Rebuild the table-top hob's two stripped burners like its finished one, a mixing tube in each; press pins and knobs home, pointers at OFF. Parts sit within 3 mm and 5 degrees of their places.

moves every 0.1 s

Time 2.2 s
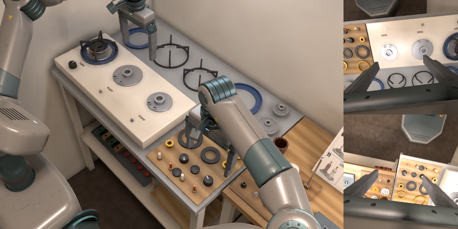C550 R520719388500600500429500570128e550667310 L466712499500600500429500570128e381658492

R499499499 L499499499
B502500495
B506499482
B512497464
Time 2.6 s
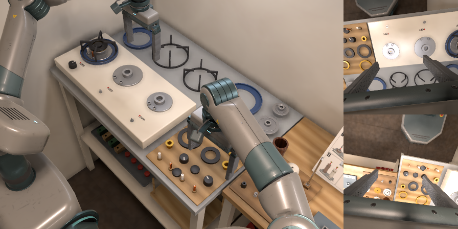C550 R521719385500600500431500573128e550667308 L472712498501600500431501573128e386658493

B518496449
B522495440
B523495435
B522495436
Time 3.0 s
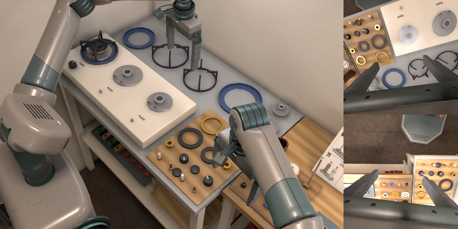C550 R536720366500600500446500584128e549667287 L508713486500600500446500584128e419658497

B519496442
B515497454
B510498470
B504499487
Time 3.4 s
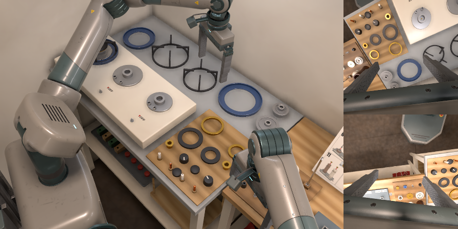C550 R543719352500600500456500590128e545667269 L529712474500600500456500590128e446657496

hold
hold
hold
hold
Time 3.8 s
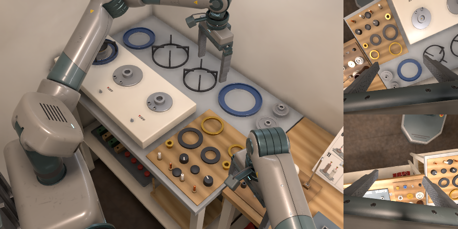C550 R542719352500600500456500590128e545667269 L528712475500600500456500590128e447657496

hold
hold
hold
hold
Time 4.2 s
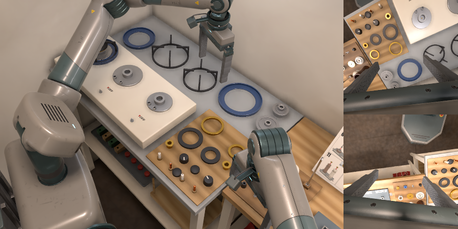C550 R542719352500600500456500590128e545667269 L529712475500600500456500590128e447658496

R494499488 L502509507500498500500
R490499476 L506521515500495500460
R487500467 L511537526500492500460
R486500468 L514548533500490500460
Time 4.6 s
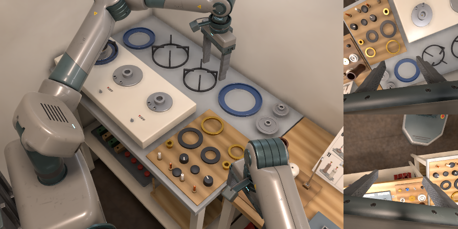C550 R539719344500600500456500590128e543669263 L531720481500600500451500587079e448661497

R490499478 L516555539500488500460e512530509
R494499489 L518559542500487499460e514531507
L518560544501487499473
L518561544501487499500
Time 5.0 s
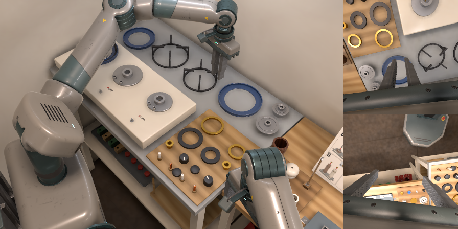C550 R538719340500600500456500590128e541671257 L538741495500600500438500579023e452671500

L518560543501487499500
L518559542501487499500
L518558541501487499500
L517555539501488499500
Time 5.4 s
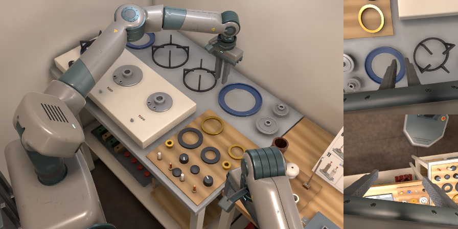C550 R538719340500600500456500590128e541671257 L544761509500600500427500568023e459685501

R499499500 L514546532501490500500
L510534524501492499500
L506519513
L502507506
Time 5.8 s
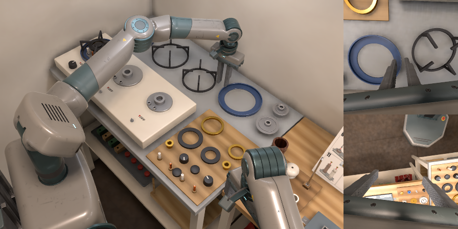C550 R538719340500600500456500590128e541670258 L548773518500600500421500561023e465694499

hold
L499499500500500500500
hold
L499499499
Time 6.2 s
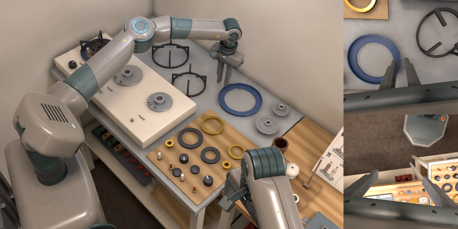C550 R538719340500600500456500590128e541670258 L548773518500600500421500561023e465695498

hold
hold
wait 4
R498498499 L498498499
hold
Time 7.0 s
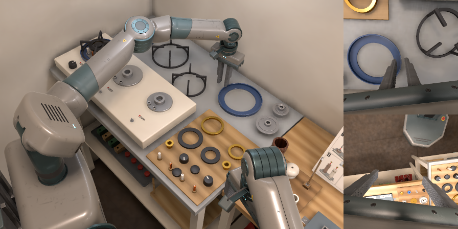C550 R537719340500600500456500590128e541670258 L548773518500600500421500561023e465695498

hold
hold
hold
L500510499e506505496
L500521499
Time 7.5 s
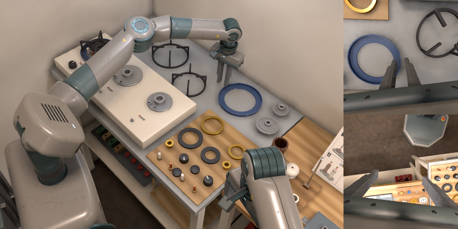C550 R537719340500600500456500590128e541670257 L548773518500600500421500561023e465695498

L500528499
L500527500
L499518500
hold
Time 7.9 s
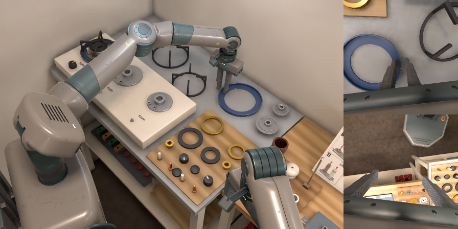C550 R537719340500600500456500590128e541670257 L548783517500600500421500561023e466699498

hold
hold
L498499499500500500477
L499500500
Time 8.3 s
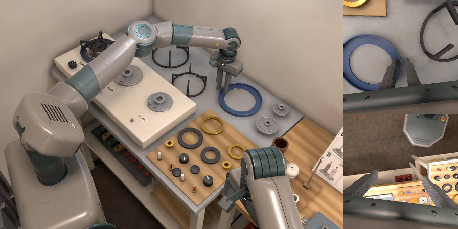C550 R537719340500600500456500590128e541670257 L548783518500600500421500561020e466699498

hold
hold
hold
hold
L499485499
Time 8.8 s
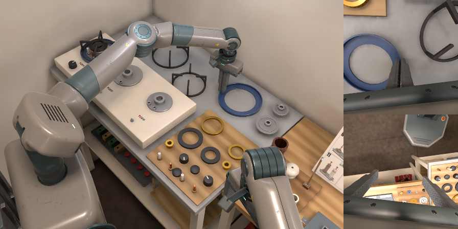C550 R537719340500600500456500590128e541670257 L548783518500600500421500561004e466700498

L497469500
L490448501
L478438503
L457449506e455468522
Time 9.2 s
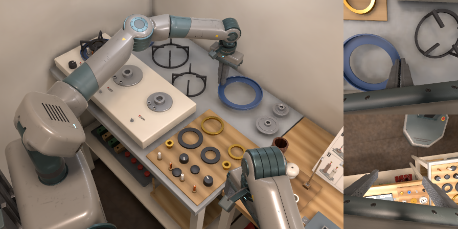C550 R538719340500600500456500590128e541670257 L546770518500600501421499561004e462692500

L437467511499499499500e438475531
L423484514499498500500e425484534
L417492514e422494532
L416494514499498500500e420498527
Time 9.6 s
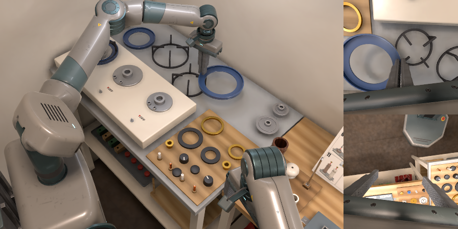C550 R537719340500600500456500590128e541670257 L523761523500600501420500560004e438684511

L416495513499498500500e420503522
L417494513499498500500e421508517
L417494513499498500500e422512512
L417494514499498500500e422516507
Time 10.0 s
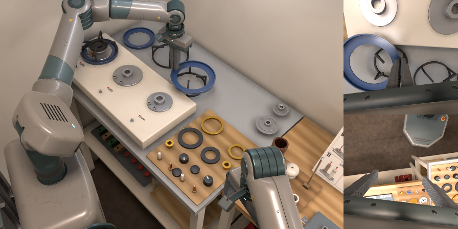C550 R537719340500600500456500590128e541670257 L495760528501600501419500559004e409686518

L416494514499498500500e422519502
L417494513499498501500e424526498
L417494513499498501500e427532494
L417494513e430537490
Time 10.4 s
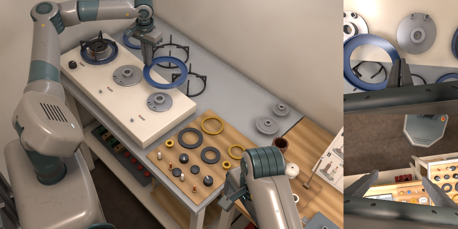C550 R537719340500600500456500590128e541670258 L466758533501600500418501557004e382694518

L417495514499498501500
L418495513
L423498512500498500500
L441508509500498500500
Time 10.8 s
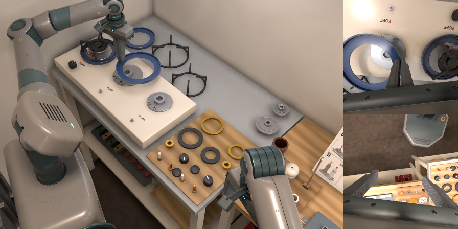C550 R537719340500600500456500590128e541670258 L439757538501600500417501556004e360709512

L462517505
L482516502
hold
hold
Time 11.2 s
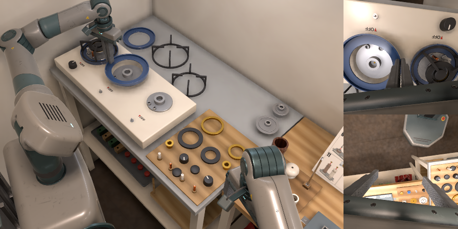C550 R537719340500600500456500590128e541670258 L429762540500600500416500555004e353715509

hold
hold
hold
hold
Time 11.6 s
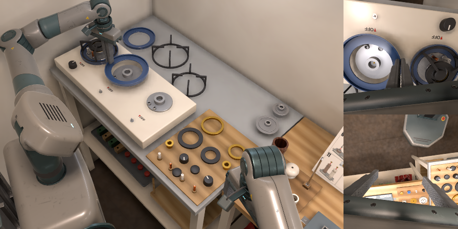C550 R537719340500600500456500590128e542670258 L429762540500600500416500554004e352715509

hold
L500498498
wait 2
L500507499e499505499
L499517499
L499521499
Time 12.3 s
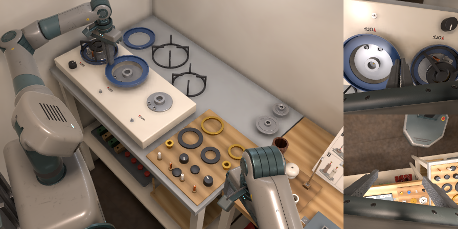C550 R537719340500600500456500590128e541670258 L429764539500600500416500554004e352716509

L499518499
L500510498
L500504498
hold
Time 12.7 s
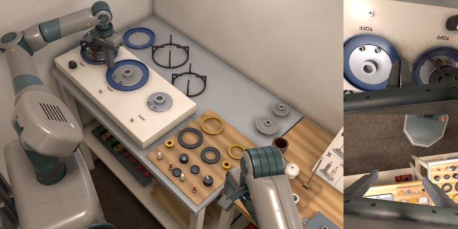C550 R537719340500600500456500590128e541670258 L429769540501600500416501554004e351717508

hold
hold
L499499499500500500512
hold
hold
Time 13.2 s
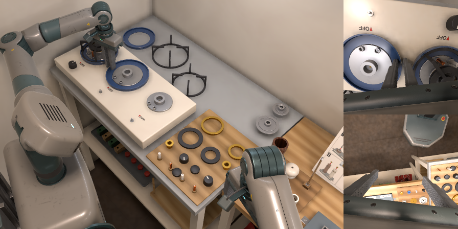C550 R537719340500600500456500590128e541670258 L429770540500600500416501554016e351717508

L500499498
hold
hold
hold
L499485499
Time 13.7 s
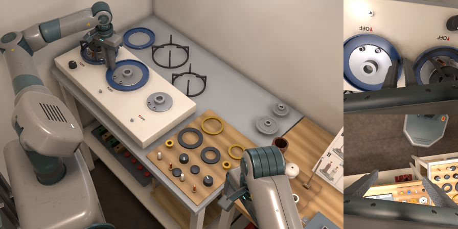C550 R537719340500600500456500590128e541670258 L429770539500600499416501554016e351717508

L500470500
L501450505501498500500
L503440515501494500500
L506450537500479501500
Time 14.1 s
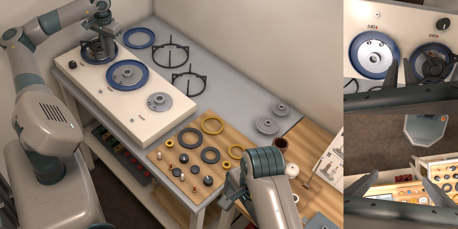C550 R537719340500600500456500590128e541670258 L430754543501600500414501551016e354714510

L509469559500464501507
L511488575500454501500
L513496581501451500500e549462515
L512500577501454500500
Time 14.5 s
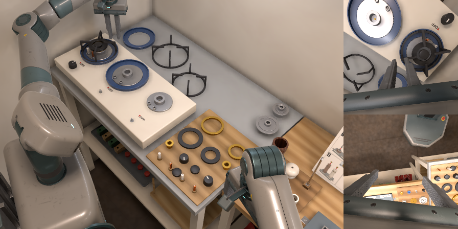C550 R537719341500600500456500590128e541670258 L434749568500600498400500501023e368702515

L510500571502457500500
L508505563502461501500
L507518557502464501500
L507532548502471501500
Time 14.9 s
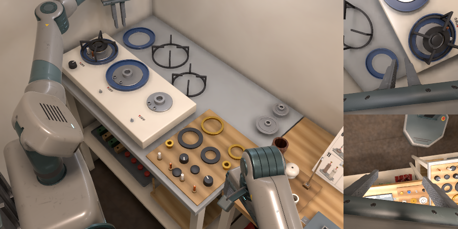C550 R537719340500600500456500590128e541670258 L438752589500600498410499457023e389693519

L504546533503481501500
L502551518
L499548507
R498499498 L498537502
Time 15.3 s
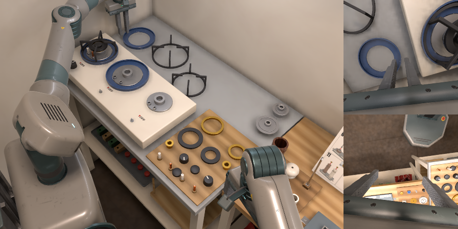C550 R537719341500600500456500590128e541670258 L439769596499600499415499447023e400698520

L498522500
hold
hold
L500499498
hold
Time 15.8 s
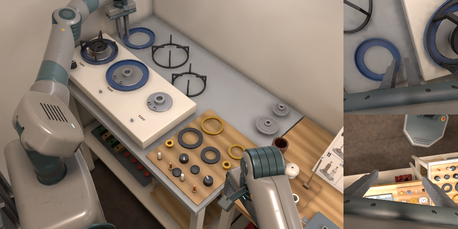C550 R537719340500600500456500590128e541671257 L439773596500600500415500447023e399701520

hold
L499509499
L500519499
L500526499
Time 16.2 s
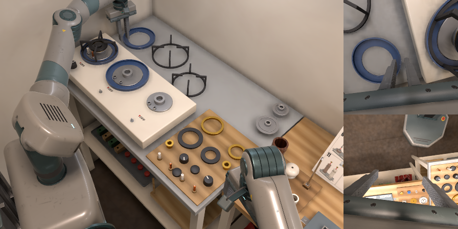C550 R537719340500600500456500590128e541670258 L439777596499600500415500447023e399702520

L500525499
L499517499
L499507498500500499500
hold
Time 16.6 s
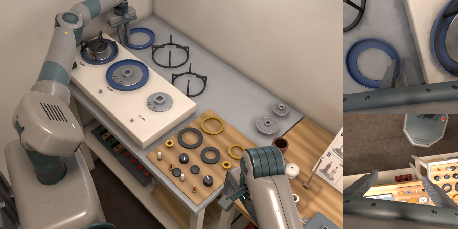C550 R537719341500600500456500590128e541670258 L438783596500600500415500447023e400705521

hold
hold
L500498499500500500477
hold
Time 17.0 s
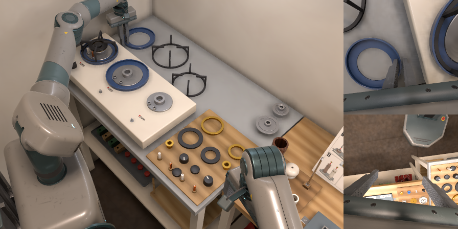C550 R537719340500600500456500590128e541670258 L439783596500600500415500447003e400705521

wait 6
L500498498
hold
hold
L499485498
L500470497
